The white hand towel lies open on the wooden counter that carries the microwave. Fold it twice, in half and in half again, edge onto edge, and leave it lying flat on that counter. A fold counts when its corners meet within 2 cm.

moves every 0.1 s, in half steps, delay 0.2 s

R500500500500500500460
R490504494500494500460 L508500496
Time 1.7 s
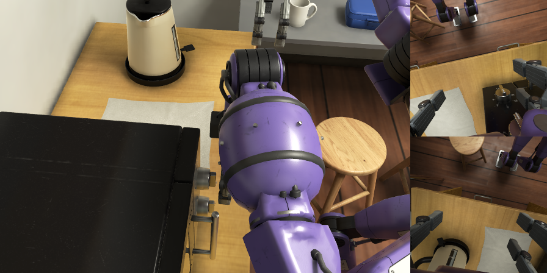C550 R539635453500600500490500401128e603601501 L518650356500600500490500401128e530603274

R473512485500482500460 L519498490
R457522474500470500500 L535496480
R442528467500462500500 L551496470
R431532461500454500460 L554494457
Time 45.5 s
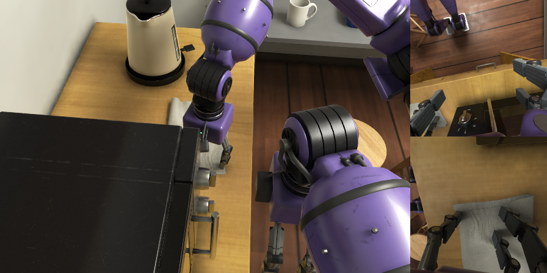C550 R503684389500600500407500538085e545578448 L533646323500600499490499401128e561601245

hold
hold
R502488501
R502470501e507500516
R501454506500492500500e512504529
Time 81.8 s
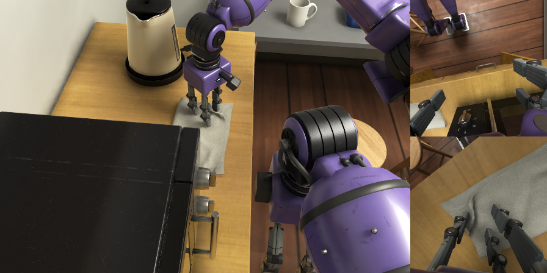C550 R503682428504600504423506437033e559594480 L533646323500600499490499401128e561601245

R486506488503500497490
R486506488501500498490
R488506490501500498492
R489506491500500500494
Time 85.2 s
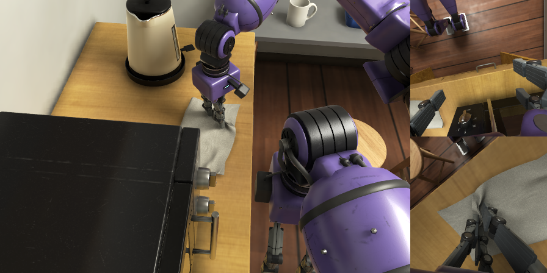C550 R509683425505600504420506441002e561594481 L533646323500600500490499401128e561601245

R512496510e515496510
R512498507
R509502505
R503502503500502500500
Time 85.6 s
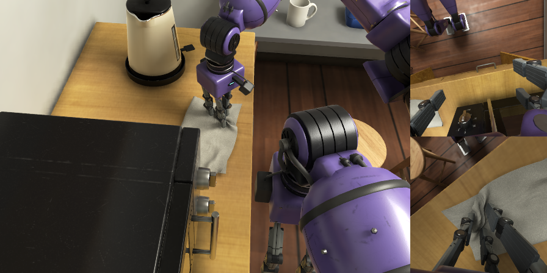C550 R512682427505600504420506441030e564593483 L533646323500600499490499401128e561601245

hold
hold
R500502503497500503500
R502504501495500506500
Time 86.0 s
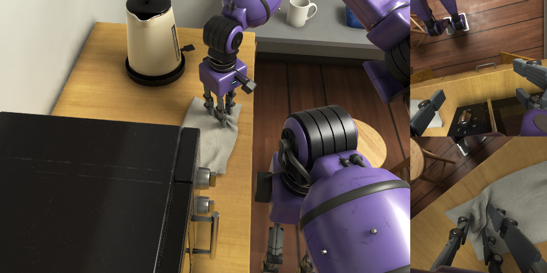C550 R513682427505600504419506442030e565593483 L533646323500600499490499401128e561601245

R502504501494498508500
R502504501494500508500
R500504500496500505500
hold
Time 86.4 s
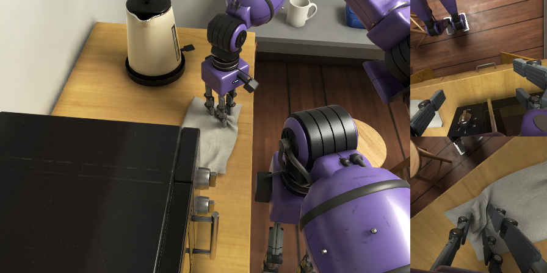C550 R513682427500600500419500441030e569594486 L533646323500600500490500401128e561601245

hold
R503504503500500500540
R506506505500500500540
R511506509500500500540
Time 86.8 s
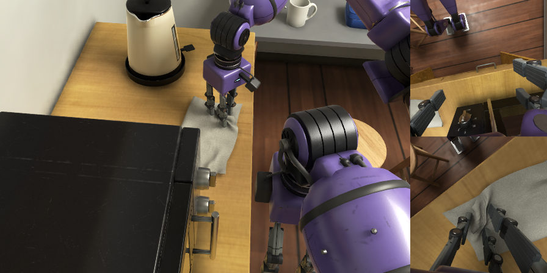C550 R514682427499600499419498441029e569594487 L533646323500600500490499401128e561601245

R514506512501500498540
R517508514501500498540
R515508513500500500540
R517508511500500500527
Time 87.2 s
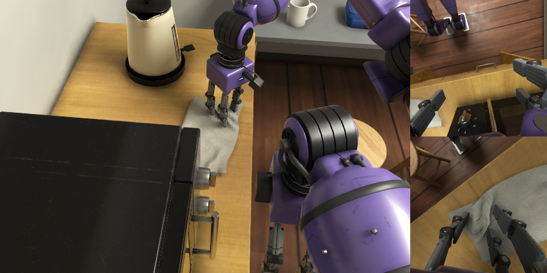C550 R517683430499600500419499441068e572595489 L533646323500600500490500401128e561601245

R515508510
R511506509
R506506505
R503504503
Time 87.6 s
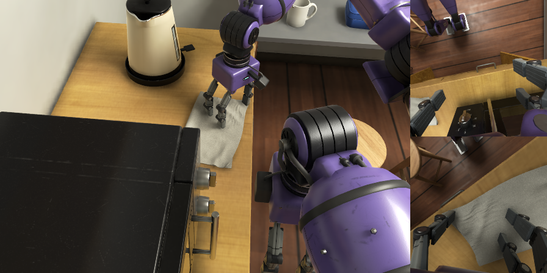C550 R520684432499600500419499441096e575596491 L533646323500600500490500401128e561601245

hold
R502502501500500500497
R500502500500500500496
R500502500501500498509
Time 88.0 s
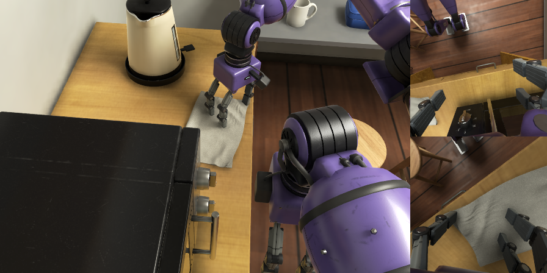C550 R520684432499600499419499441096e576596491 L533646323500600500490499401128e561601245

R500504500501500498490
R500504500500500500505
hold
hold
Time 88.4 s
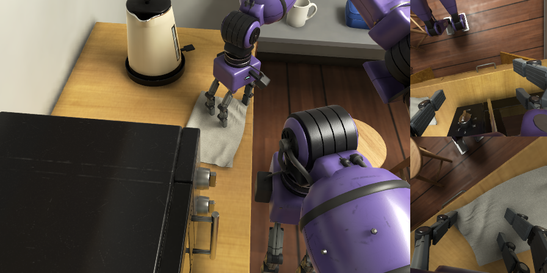C550 R520684432499600500419499441092e575596491 L533646323500600499490499401128e561601245

hold
hold
hold
R500502500500500500496
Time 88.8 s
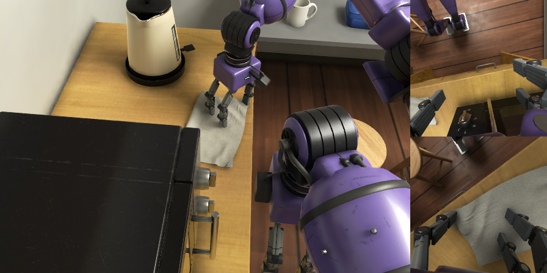C550 R520684432499600500419499441098e575596491 L533646323500600499490499401128e561601245

hold
hold
R498488499
R494474498
R490458494
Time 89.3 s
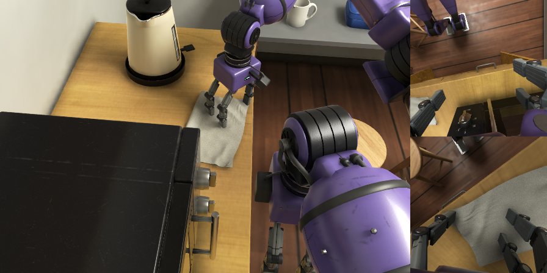C550 R520683432499600500419499441094e575596491 L533646323500600499490499401128e561601245

R485448490501496498500e493476486
R474448484501488498500
R467456477500482500500
R470468480500484500500
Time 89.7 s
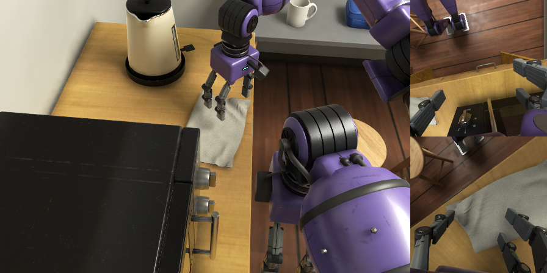C550 R516673430500600500422500438095e574592489 L533646323500600499490499401128e561601245

R477478486500488500500
R490488494
R497496497500498500500
R500500500
